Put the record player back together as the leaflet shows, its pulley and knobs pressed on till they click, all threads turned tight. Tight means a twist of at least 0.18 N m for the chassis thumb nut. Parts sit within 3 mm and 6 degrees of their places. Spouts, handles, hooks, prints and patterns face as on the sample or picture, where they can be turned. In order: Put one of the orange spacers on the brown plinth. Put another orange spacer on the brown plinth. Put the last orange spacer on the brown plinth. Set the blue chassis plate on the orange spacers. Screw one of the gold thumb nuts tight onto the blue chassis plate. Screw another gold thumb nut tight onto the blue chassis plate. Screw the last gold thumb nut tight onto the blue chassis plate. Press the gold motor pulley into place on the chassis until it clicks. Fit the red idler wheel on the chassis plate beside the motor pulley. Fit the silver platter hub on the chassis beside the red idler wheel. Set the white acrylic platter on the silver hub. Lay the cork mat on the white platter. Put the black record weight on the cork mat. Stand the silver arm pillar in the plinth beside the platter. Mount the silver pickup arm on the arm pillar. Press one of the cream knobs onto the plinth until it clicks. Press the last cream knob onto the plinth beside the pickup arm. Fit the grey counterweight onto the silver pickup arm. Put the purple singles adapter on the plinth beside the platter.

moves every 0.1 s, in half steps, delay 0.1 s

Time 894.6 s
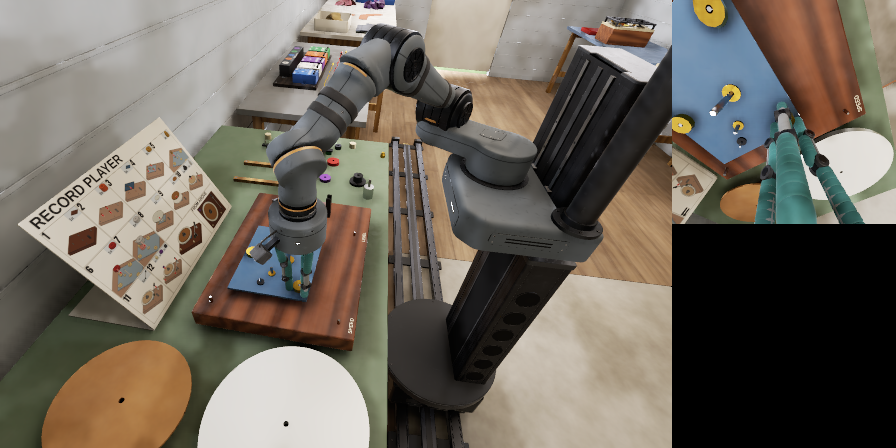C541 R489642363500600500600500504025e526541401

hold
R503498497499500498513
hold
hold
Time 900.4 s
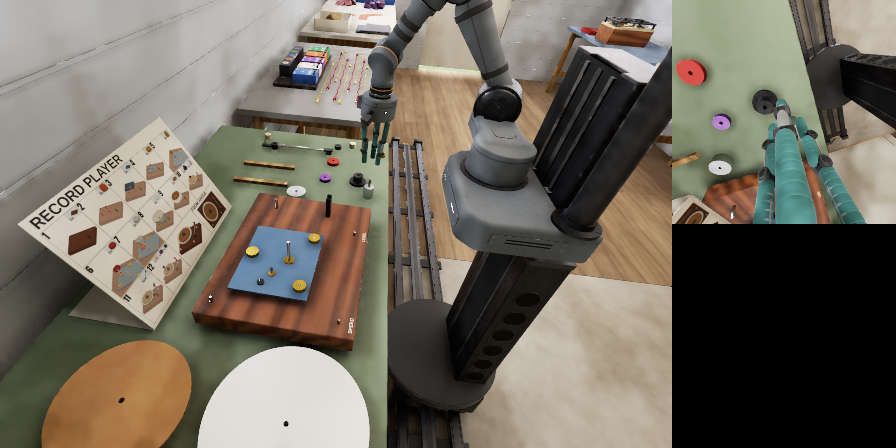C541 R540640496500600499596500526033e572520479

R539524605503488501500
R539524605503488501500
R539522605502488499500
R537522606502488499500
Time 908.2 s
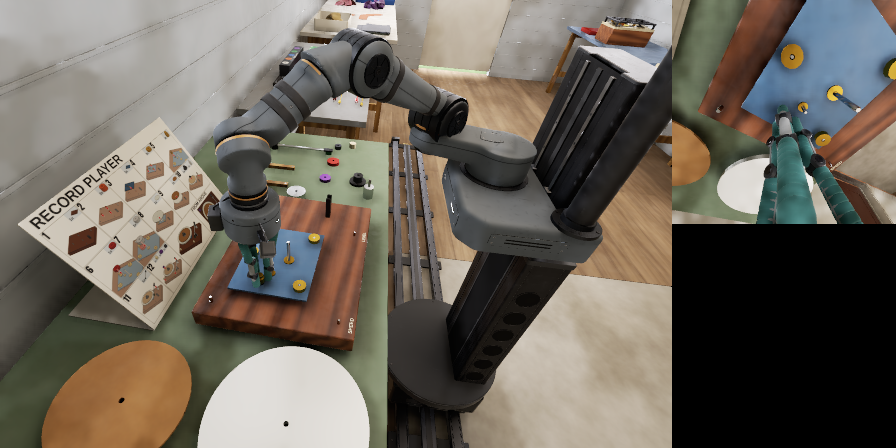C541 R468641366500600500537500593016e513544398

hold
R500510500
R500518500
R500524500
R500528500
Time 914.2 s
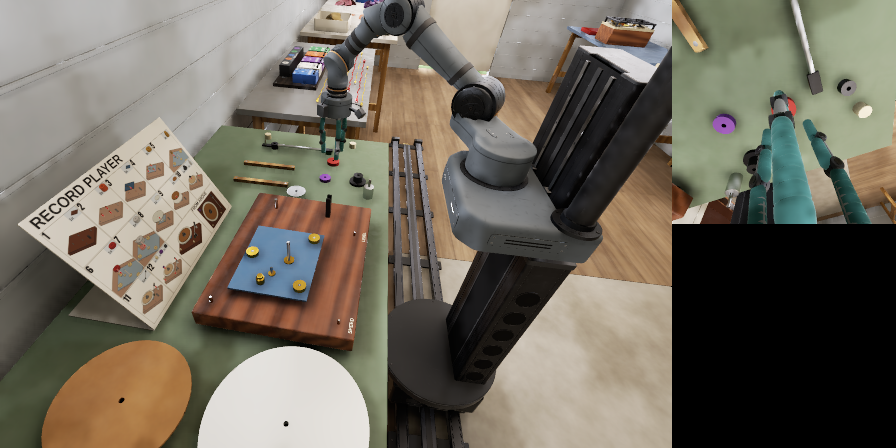C541 R509651521500600499477501597060e546540495

R500510500
R500522500
R500532500
R500536500
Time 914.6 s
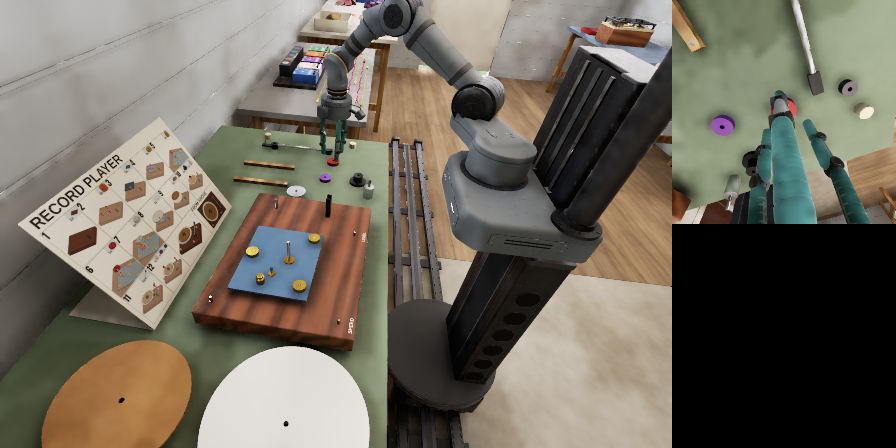C541 R509654521500600499477501597060e545542496

R500530500
R500518500500500500460
R500508500500500500460
R500504500501500502460
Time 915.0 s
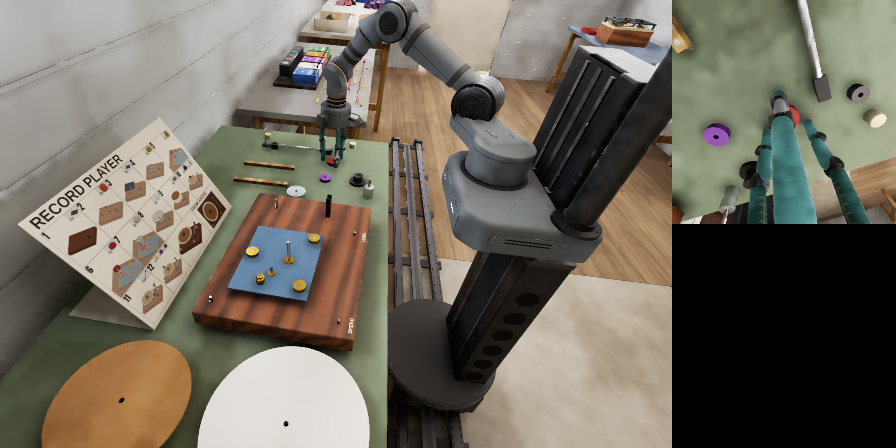C541 R509660521500600499477501597060e543545497

hold
R500500500500500500500
R500500500499500498460
R500500500500500500460
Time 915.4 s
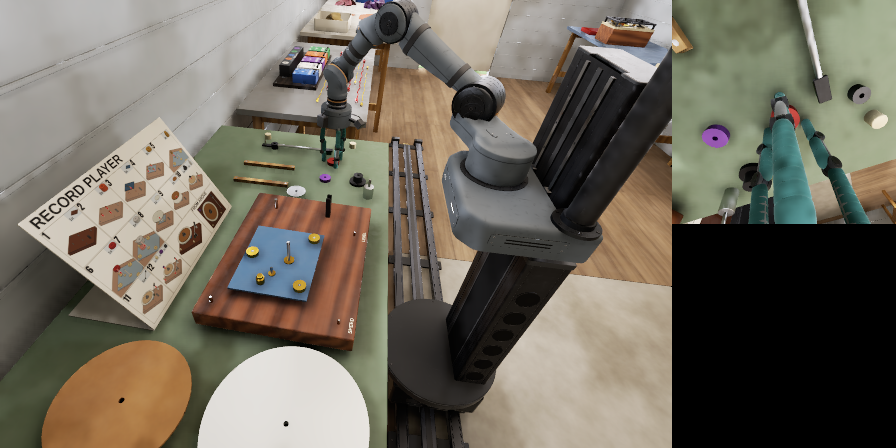C541 R509660521500600500477500597047e543545497

R500500500500500500460
R500500500500500500490
R498500501500500500490
R500500500500500500490
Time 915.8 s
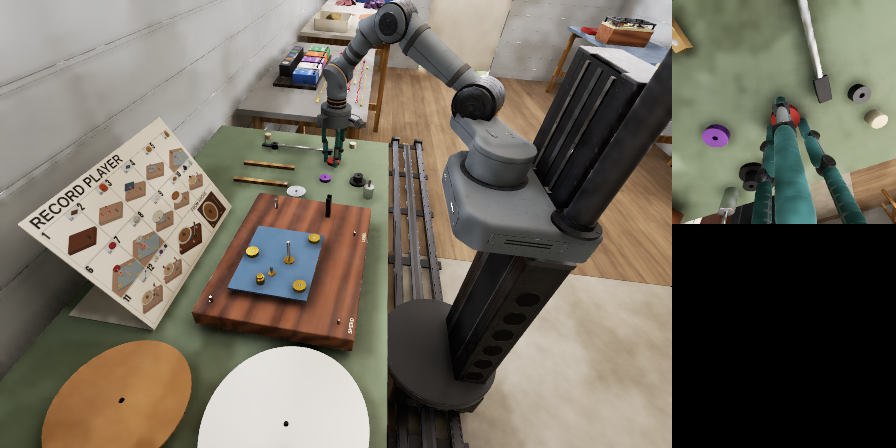C541 R509660521500600500477500597040e543545497

hold
hold
hold
R499480498500498500500
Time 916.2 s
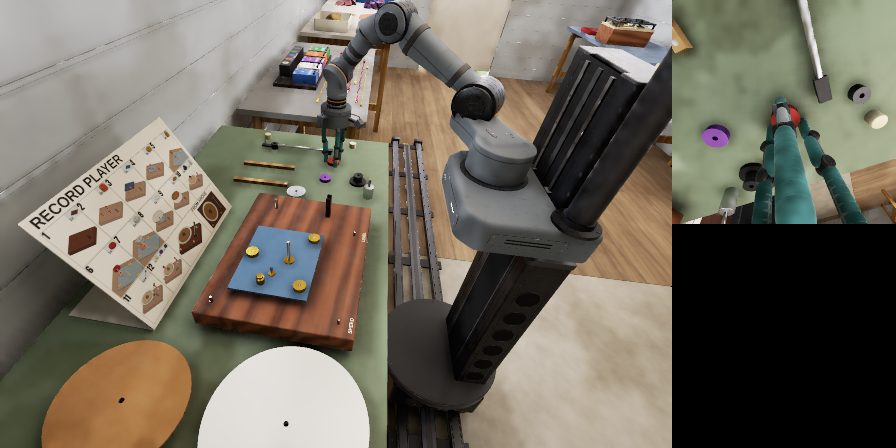C541 R509660521500600500477500597040e543545497

R497458492
R489442466500494500500
R480442435500490500500
R470454413499490498500
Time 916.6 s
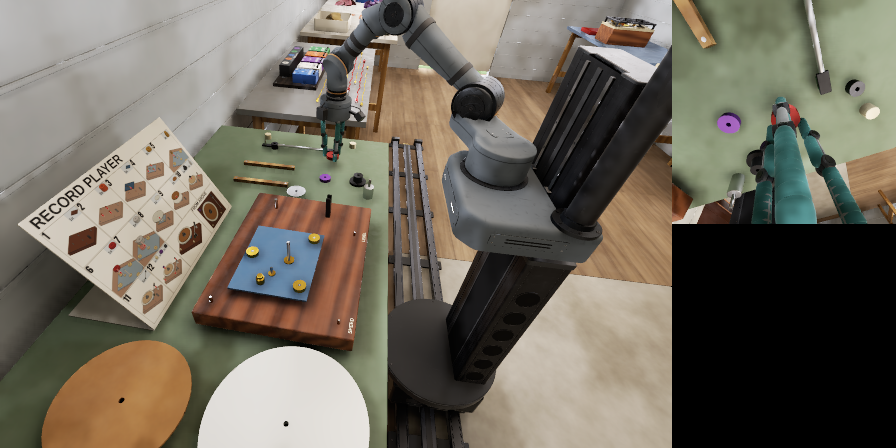C541 R508651517499600500474500597040e545539493

R466472402499490498500
R463482399499490498500
R460482397500488500500
R459480400498488501500
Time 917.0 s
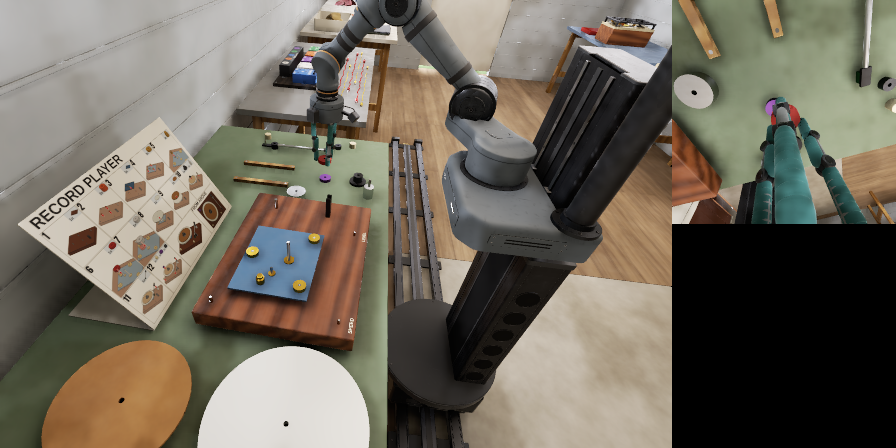C541 R499644493500600501466499594040e540531477

R459480400497490499500
R457480401499490498500e477494443
R455482401500490500500e479498444
R457482401498490501500
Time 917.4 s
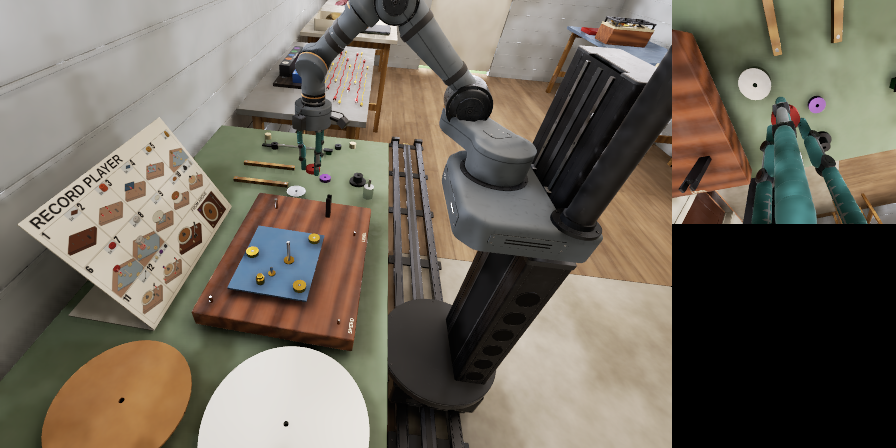C541 R490640471500600500458500591040e535529465

R457480401498490501500
R455480401500488500500
R456480399500488500500
R460484398500490500500
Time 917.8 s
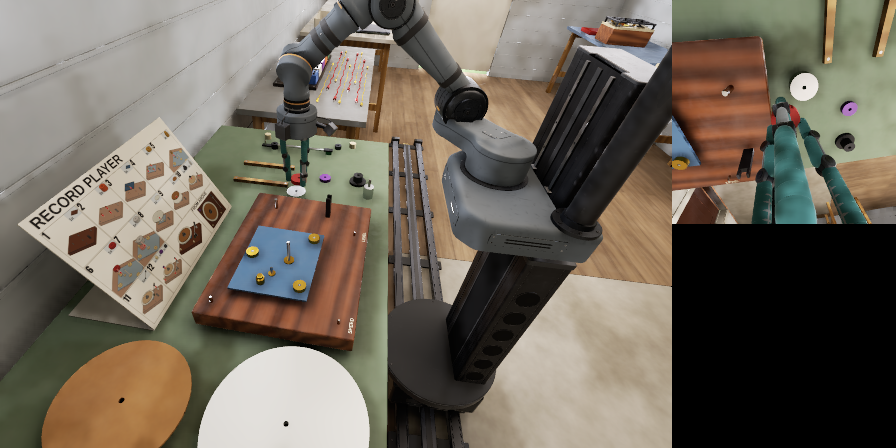C541 R480635450500600500451500587040e529529452

R463488399498490501500
R464492398498490501500
R466494395499490503500
R469496394501490502500
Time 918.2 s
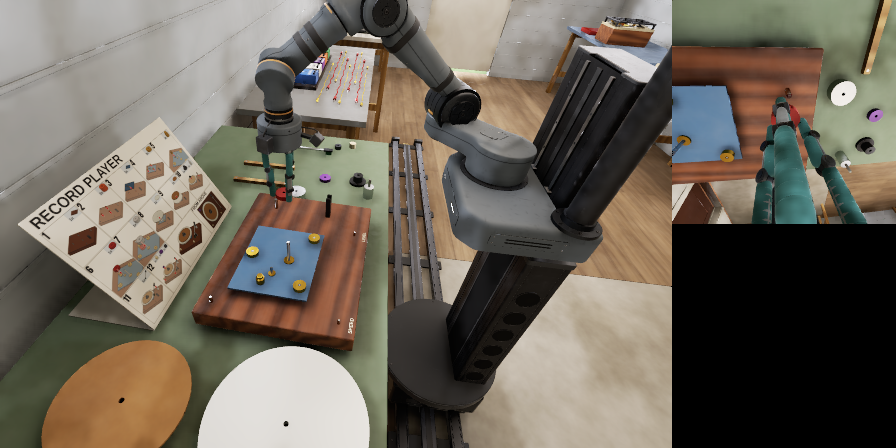C541 R473633427500600500445500583040e523530439

R473496393500488500500
R478496393500488500500e478520436
R482496394498490501500e482522439
R488496392498490501500
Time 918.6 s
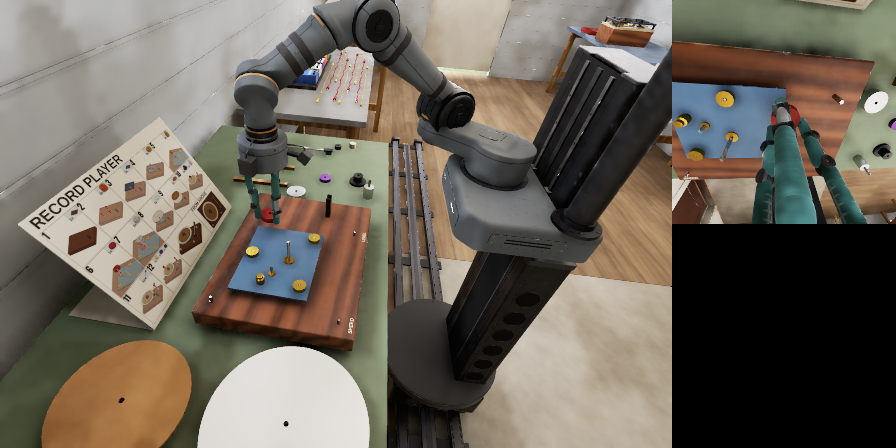C541 R468632404501600500438500579040e517534424

R491496390499490503500
R498498390501488502500
R502496395500490500500
R504496418498492501500
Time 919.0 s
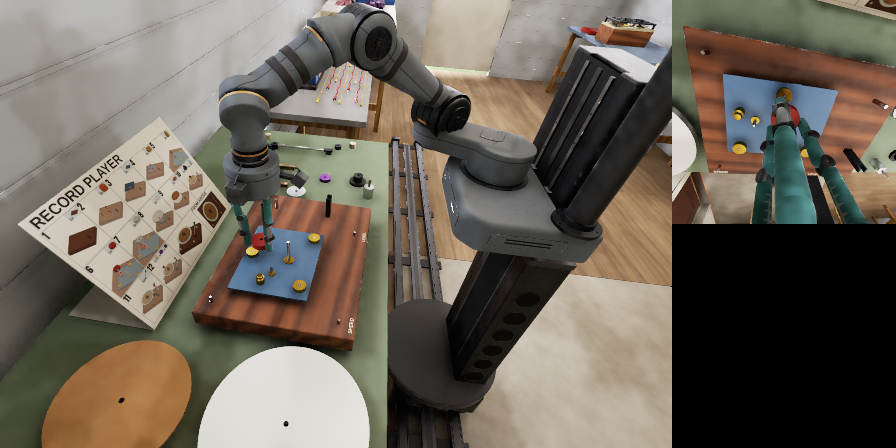C541 R467632380500600500432500573040e515538409

R504498447498494501500
R504498475
R501500491
hold
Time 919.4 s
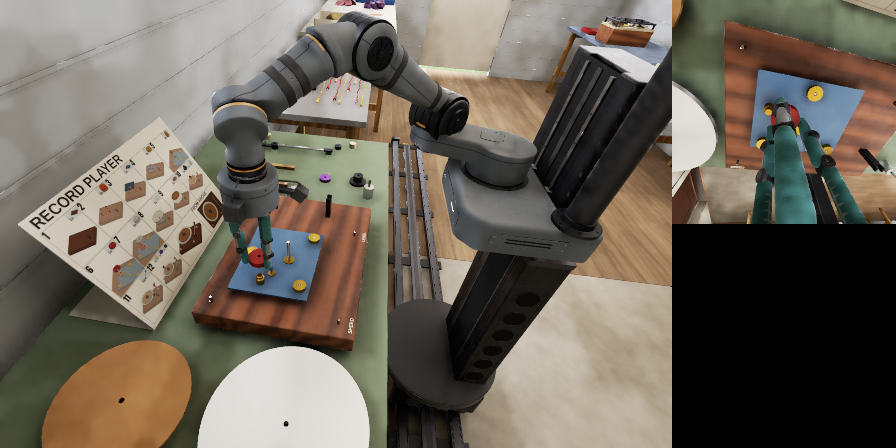C541 R468631373500600500430500572040e514539404

R500500500
hold
hold
R515506501
R530510500
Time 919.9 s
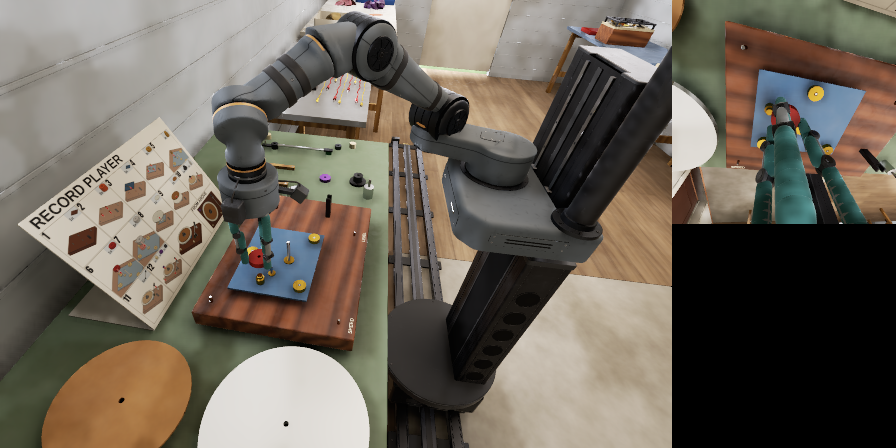C541 R469632373500600499430501572040e515538404

R530510500
R521510499
R510512498
R502514499
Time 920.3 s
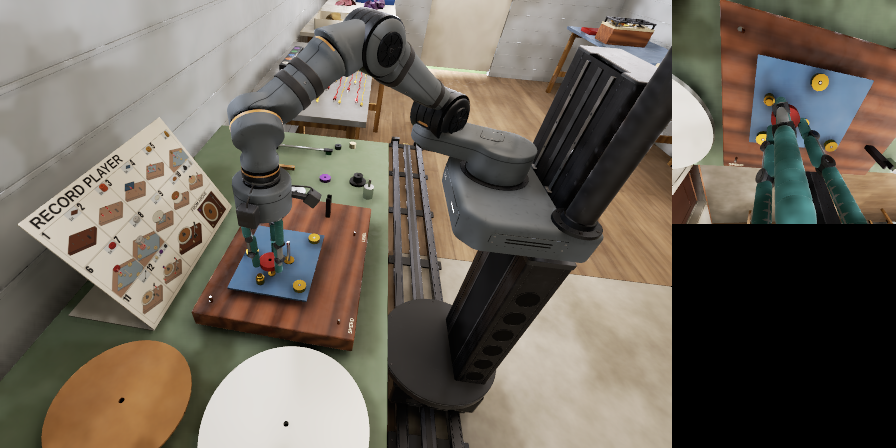C541 R474634373500600499430500572040e518537405

R503514501
R503514501
R500516500
R499518498
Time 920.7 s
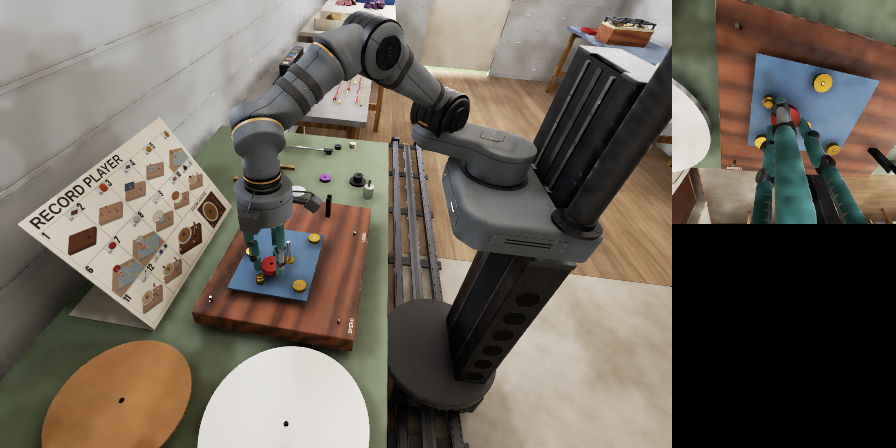C541 R474637373500600499430500572040e517539404

R500520500
R500518500
R500510500
hold
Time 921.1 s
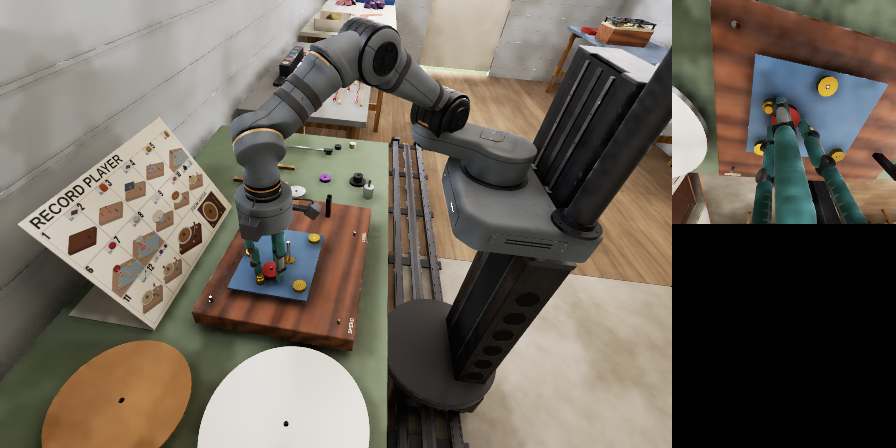C541 R474641373500600499430501572040e516540404

hold
R500500500500500500514
hold
hold
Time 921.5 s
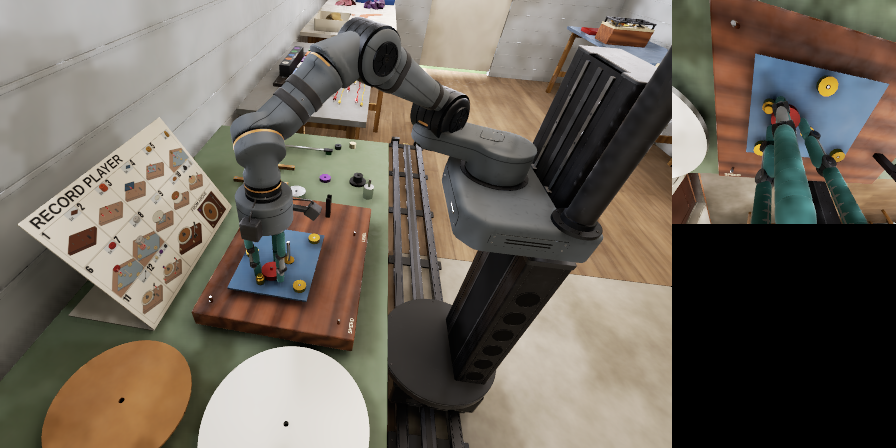C541 R474641373500600499430501572049e516540404

hold
hold
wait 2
R500480500
R500458504500498500500
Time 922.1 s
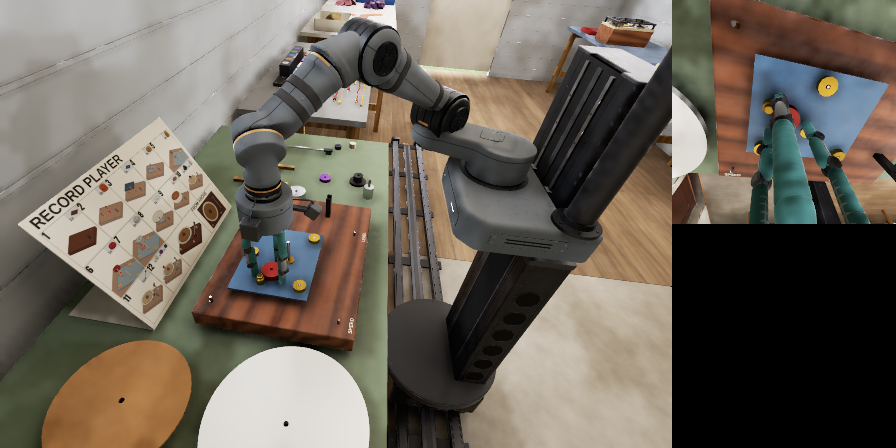C541 R474641373500600499430501572054e517540404

R502434523500488500500
R503424544500478500500
R503436571500474500500
R504460592502472499520e524474566
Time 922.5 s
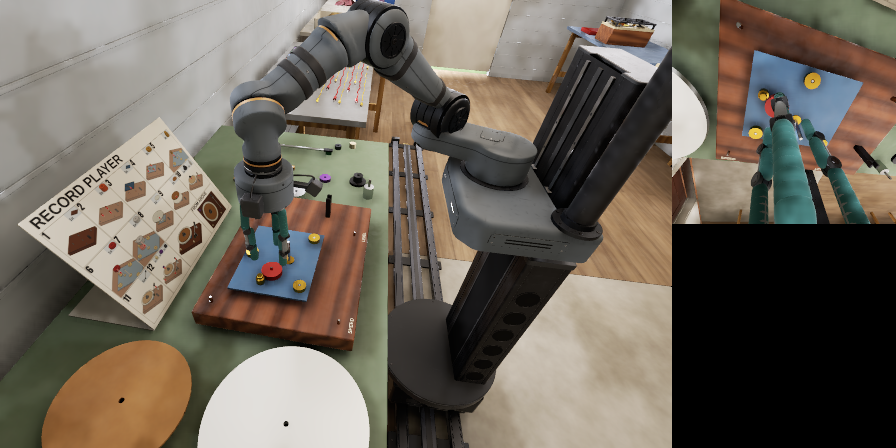C541 R474626379499600499423500563054e521531412

R506488604502472499500e521484569
R507504606501474497500
R506514604499474498500
R506520604500474500500
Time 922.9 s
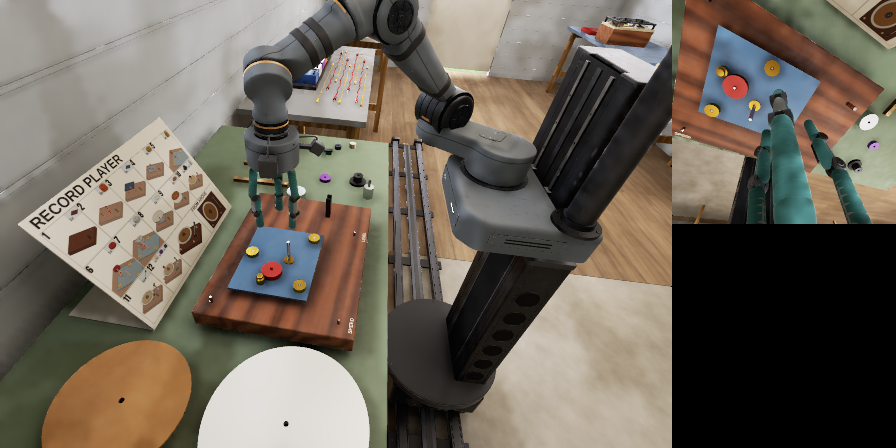C541 R475624401500600499412500547073e525528426

R507522606502474499500
R506522604502474499500
R506524604500472500500
R506522604500472500500
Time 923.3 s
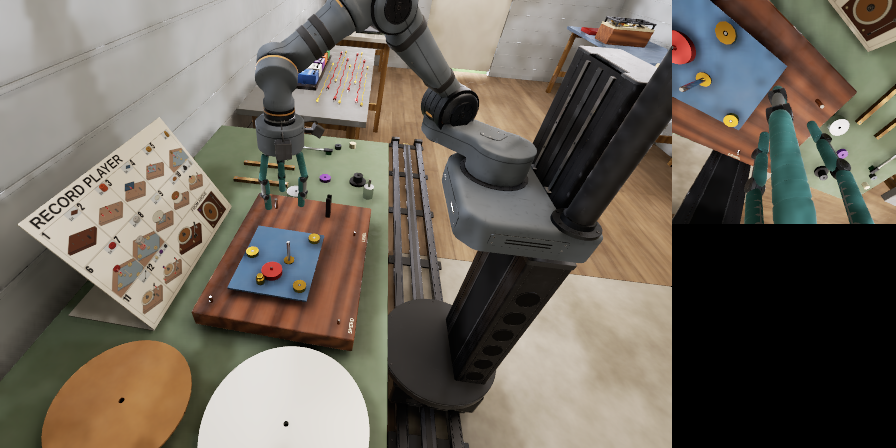C541 R477629424500600499404500528074e527527439

R506522604500474500500
R506522604502474499500
R506526602502474499500
R504532599500474500500
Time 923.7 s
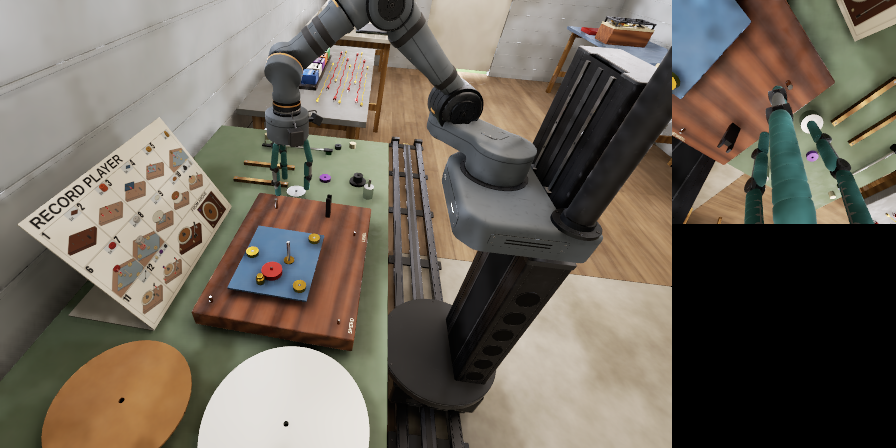C541 R478634446500600499400500508074e528529452

R504548592500474500500
R504560580500474500500
R504554556503480501500e491536533
R502538535503486501500
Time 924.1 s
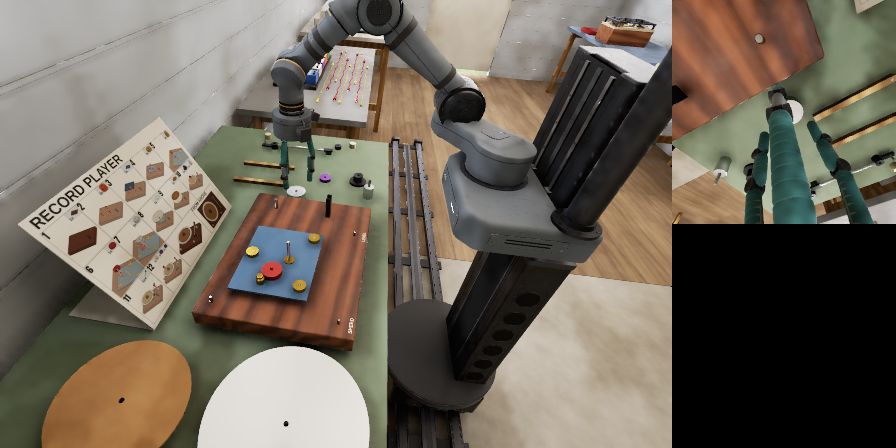C541 R479645465501600499401500489074e525536462

R502518516
hold
hold
hold
